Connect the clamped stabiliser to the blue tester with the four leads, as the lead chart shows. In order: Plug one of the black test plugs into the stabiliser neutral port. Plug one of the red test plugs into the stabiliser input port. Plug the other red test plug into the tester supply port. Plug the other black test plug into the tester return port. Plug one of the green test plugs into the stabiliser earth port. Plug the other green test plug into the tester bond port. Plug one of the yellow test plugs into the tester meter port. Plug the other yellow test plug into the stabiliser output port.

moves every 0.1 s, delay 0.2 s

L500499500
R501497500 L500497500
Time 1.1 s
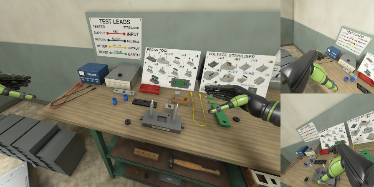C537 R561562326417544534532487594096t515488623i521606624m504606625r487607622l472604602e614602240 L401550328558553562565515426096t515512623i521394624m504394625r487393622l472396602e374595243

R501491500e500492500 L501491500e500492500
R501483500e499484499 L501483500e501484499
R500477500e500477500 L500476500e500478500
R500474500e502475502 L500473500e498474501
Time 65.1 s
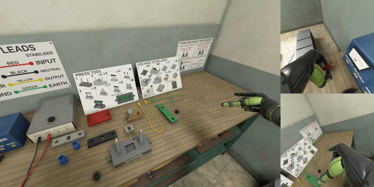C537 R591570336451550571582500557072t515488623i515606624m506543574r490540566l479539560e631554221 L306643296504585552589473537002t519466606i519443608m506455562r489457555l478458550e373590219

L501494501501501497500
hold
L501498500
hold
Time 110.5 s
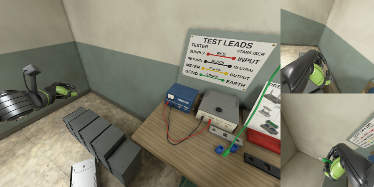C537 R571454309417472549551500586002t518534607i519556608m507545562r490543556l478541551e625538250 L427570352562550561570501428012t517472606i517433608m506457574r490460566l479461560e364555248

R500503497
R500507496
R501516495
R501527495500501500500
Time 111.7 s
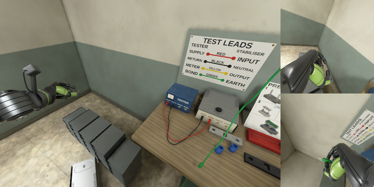C537 R571487307418472550552500586002t518534606i518556608m506545562r490543556l478541551e630551218 L427570352562550561570501428012t517472606i517433608m506457574r490460566l479461560e364555249

R500510500
R500509500
R500508499
R500508499t501507497i500493496
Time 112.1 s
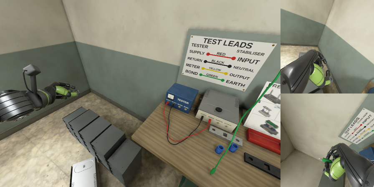C537 R571493307418472550552500586001t518534606i520556608m506545562r490543556l478541551e629551210 L427570352562550561570501428012t517472606i517433608m506457574r490460566l479461560e364555249

R499508500t501505498i499495497e499501496
R497509502499500500500e500502500
R492512507499500499500i501495498e502502506
R487518513499500498500
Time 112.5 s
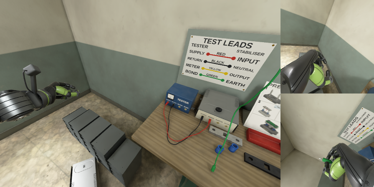C537 R571497308418472550552500586002t518534606i518557608m507545562r490543556l478541551e629551207 L427570352562550561570501428012t517472606i517433608m506457574r490460566l479461560e364555249

R481524520498500497500
R477528525497500496500
R478534527497500494500i501494497
R483539526497500494500t501507497i501493496
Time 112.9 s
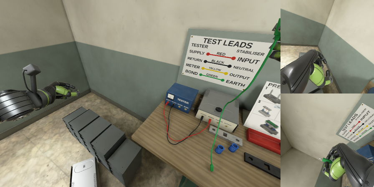C537 R564506315417477550552500586002t518534606i518557608m507545562r490543556l478541551e630552213 L427570352562550561570501428012t517472606i517433608m506457574r490460566l479461560e364555249

R492543523496500494500t502508496i502492495
R500546521495501493500t502509496i502491495
R510547517495503492500t502510495i502490494
R517547514495504493500t501511495
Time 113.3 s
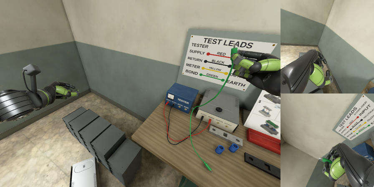C537 R559525326415488551552501586002t518534606i519556608m507545562r490543556l478541551e631554224 L427570352562550561570501428012t517472606i517433608m506457574r490460566l479461560e364555248

R523545511495506494500
R528545509494509493500
R529545507493512493500
R528545506491517494500
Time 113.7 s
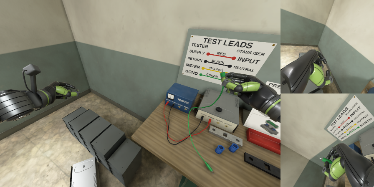C537 R567546333419501558558501581001t518535606i519556608m507545562r490543556l478541551e631555222 L427570352562550561570501428012t517472606i517433608m506457574r490460566l479461560e364555248

R527544505489522494500
R525545506487526494500
R524544507486528494500
R524545507484528495500e498516537
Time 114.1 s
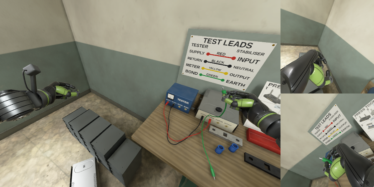C537 R580567337438517577578506562001t518535606i519556608m507545562r490543556l478541551e631555221 L427570352562550561570501428012t517472606i517433608m506457574r490460566l479461560e364555249

R523544507482527497500
R523544508481527498500
R522545508480526500500
R520543508480525502500
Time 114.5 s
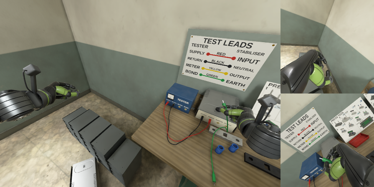C537 R592588340475541588597511523001t518535606i519556608m507545562r490543556l478541551e630561235 L427570352562550561570501428012t517472606i517433608m506457574r490460566l479461560e364555248

R517543507481523504500
R515543505482521505500e484513535
R512542504483520506500
R508540503485519507500
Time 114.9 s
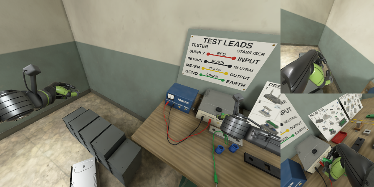C537 R602609343502565576597516483001t518535606i519556608m507545562r490543556l478541551e625570252 L427570352562550561570501428012t517472606i517433608m506457574r490460566l479461560e364555248

R506540501487517508500
R505538501488515508500
R505531502491512507500
R505524502493509505500
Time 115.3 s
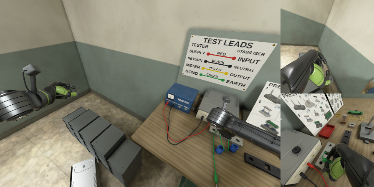C537 R606628344512580558587520454001t518535606i519556608m507545562r490543556l478541551e618576263 L427570352562550561570501428012t517472606i517433608m506457574r490460566l479461560e364555248

R504515502496505503500e493503508
R503508502
R502503502500501500500
R501502500
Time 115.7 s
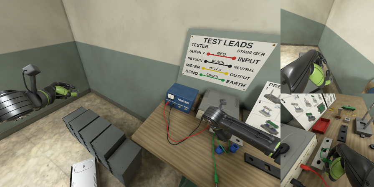C537 R608638344513586549579521443001t518535606i519556608m507545562r490543556l478541551e613581269 L427570352562550561570501428012t517472606i517433608m506457574r490460566l479461560e364555248

R501500500
L500499499
hold
hold
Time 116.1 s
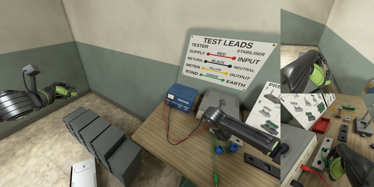C537 R608639345514586549579521442001t518535606i519556608m507545562r490543556l478541551e612581269 L427570352562550561570501428012t517472606i517433608m506457574r490460566l479461560e364555248

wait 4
R503502503499501501500
R506504508498502502500
R509506513498503502500
R512508515497503502500
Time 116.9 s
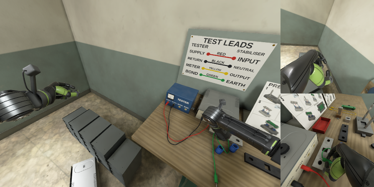C537 R609640346513587548578521441001t518535606i519556608m507545562r490543556l478541551e612581270 L427570352562550561570501428012t517472606i517433608m506457574r490460566l479461560e364555248

R511505514498502502500
R509501512499501501500
R507500509
R506499507
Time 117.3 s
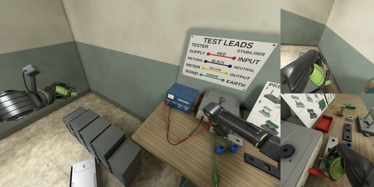C537 R614643352512589544575521438001t518535606i519556608m507545562r490543556l478541551e607582275 L427570352562550561570501428012t517472606i517433608m506457574r490460566l479461560e364555248

R505499506
R505499505
R504499503
R502498503
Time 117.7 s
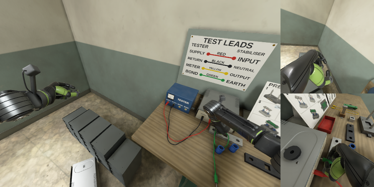C537 R616643356512589544575520437001t518535606i519556608m506545562r490543556l478541551e605582278 L427570352562550561570501428012t517472606i517433608m506457574r490460566l479461560e364555248

hold
hold
hold
Rt502517490i504483489m500500501
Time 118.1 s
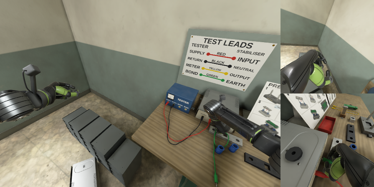C537 R617643357512589544575520437001t518535606i518557608m507545562r490543556l478541551e604582279 L427570352562550561570501428012t517472606i517433608m506457574r490460566l479461560e364555248

R501499501t503523485i505478484
R502499501t503524484i505477483
R502499502
hold
R501499502m500500499
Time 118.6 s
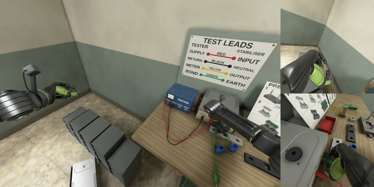C537 R617643357513589544575520437000t517536606i519557608m506545563r490543556l478541551e604582279 L427570352562550561570501428012t517472606i517433608m506457574r490460566l479461560e364555248

R501498502
R501498502
hold
hold
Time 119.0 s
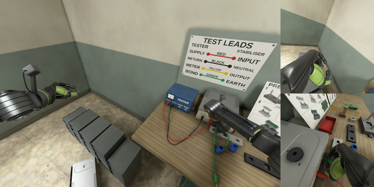C537 R617643357513589544575520437000t517536606i519557608m507545562r490543556l478541551e604582279 L427570352562550561570501428012t517472606i517433608m506457574r490460566l479461560e364555248

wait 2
R502498503
R503498504
R504498505
R504498505
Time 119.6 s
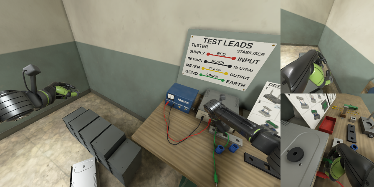C537 R618643358512589544575520437000t517536606i518557608m507545562r490543556l478541551e603582280 L427570352562550561570501428012t517472606i517433608m506457574r490460566l479461560e364555248

R505498506501500500500
R505498507
R504498506
R503497505
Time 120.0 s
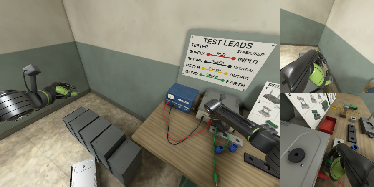C537 R619643359513589544575520437000t516536606i518557609m507545562r490543556l478541551e603582281 L427570352562550561570501428012t517472606i517433608m506457574r490460566l479461560e364555249

Rt506522485i506476481
R504497505
hold
Rt505523484i506476482
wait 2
R501497502
R499498499
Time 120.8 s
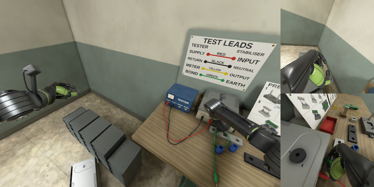C537 R619643359513589544575520437000t516536606i518557609m507545562r490543556l478541551e602582281 L427570352562550561570501428012t517472606i517433608m506457574r490460566l479461560e364555249

R498498497
R496498496
R496498496
R497498496
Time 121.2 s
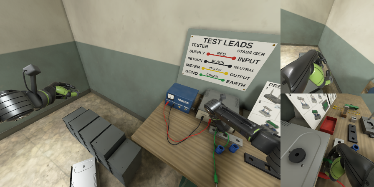C537 R618643358513589544575521437000t517536606i518557609m507545562r490543556l478541551e603582279 L427570352562550561570501428012t517472606i517433608m506457574r490460566l479461560e364555248

hold
hold
R500498500
R502498504
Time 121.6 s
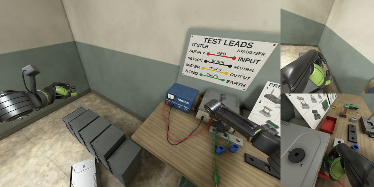C537 R618643357512589544575521437000t518536606i518557609m507545562r490543556l478541551e603582278 L427570352562550561570501428012t517472606i517433608m506457574r490460566l479461560e364555247

R503498505t503522485i505478484
R504498505t503522484i505478483
R502498503t504523484i506477482e499496503
R500499500
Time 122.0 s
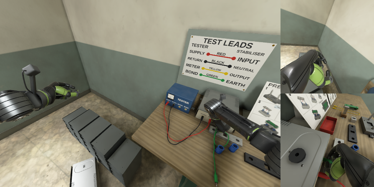C537 R619643359512589544575521437000t516536606i518557609m507545562r490543556l478541551e603582281 L427570352562550561570501428012t517472606i517433608m506457574r490460566l479461560e364555248

R499499499
hold
hold
R500498500
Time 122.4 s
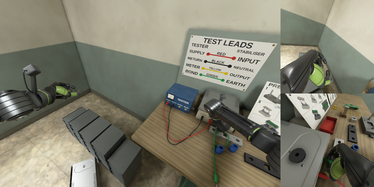C537 R618643358513589544575521437000t516536606i518557609m507545562r490543556l478541551e603581280 L427570352562550561570501428012t517472606i517433608m506457574r490460566l479461560e364555248

Rt503518488i504481487
Rt501507497i501493497
Rt500499500i500501500
Rt500497500i500503500
Rt500495500i499504500
Rt501489502i499510499m500499505r500498503l500499501
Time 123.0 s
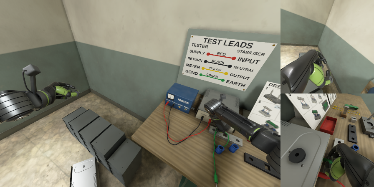C537 R618643358513589544575521437001t516535606i518558609m507545562r490543556l478541551e603581280 L427570352562550561570501428012t517472606i517433608m506457574r490460566l479461560e364555248

Rt501494501i499509498m500498507r500499503l501498505
Rt501498500i500505499m500499508r500498506l500499504
Ri500499500m500500506r500499504l500499503
Ri500498500m500500504l500500502
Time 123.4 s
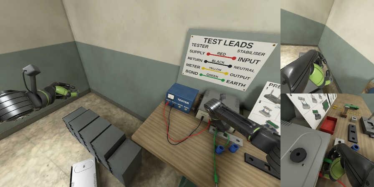C537 R618643359512589544575521437015t517526608i517567608m507544567r490542558l478540553e603581280 L427570352562550561570501428012t517472606i517433608m506457574r490460566l479461560e364555248

Rt500500499m500500503r500500502
R500499499r500500502l501500502
R499497498r500500502
R498493496r500500502l500500502
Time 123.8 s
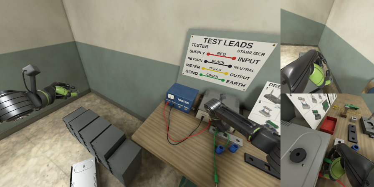C537 R618643359512589544575521437013t517527606i517567608m507543574r490541563l478540557e603581280 L427570352562550561570501428012t517472606i517433608m506457574r490460566l479461560e364555248

R497487493r500500502l500500502
R492480488500499500500
R488474484501497499500
R485468481504493496500
